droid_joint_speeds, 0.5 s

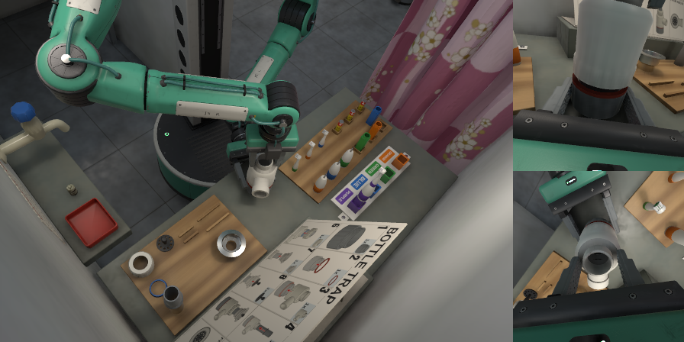R joints 62 39 -84 102 66 -83 -92, 542 -176 933, 0 -1 -100, 43 90 -1, 52. L joints 12 -8 -63 60 -91 -49 108, 537 -175 820, 97 -22 -9, -22 -98 0, 71. Torso joints 787. Base. Camera 887 -514 1696, -37 34 -86, 52 85 11

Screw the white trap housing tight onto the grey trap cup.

[-0.05, -0.01, 0.06, 0.00, -0.03, -0.04, 0.64, 0.69, 0.00, 0.00, 0.00, -0.01, 0.00, 0.00, 0.01, 0.41, 0.001, 0.000, 0.000, 0.000]
